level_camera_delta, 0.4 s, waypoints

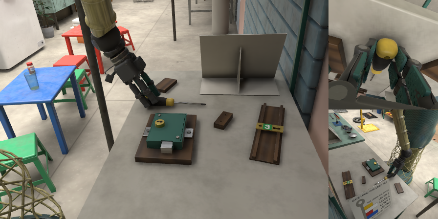R -80 443 817, 49 87 -8, 15 0 99, 32. Camera 1276, -4 52 85, 100 8 0

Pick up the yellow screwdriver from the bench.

R502431495501488508488
